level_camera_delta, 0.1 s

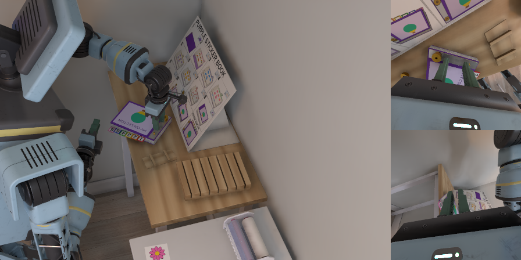R -291 1265 1183, 15 -3 99, 9 -100 -4, 12. L -78 1280 1213, 0 100 1, -39 1 -92, 33. Base. Camera 2154, 3 73 68, 100 -4 0

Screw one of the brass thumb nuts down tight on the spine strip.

R500500500500500500500 L505490510500470500500 B500500500
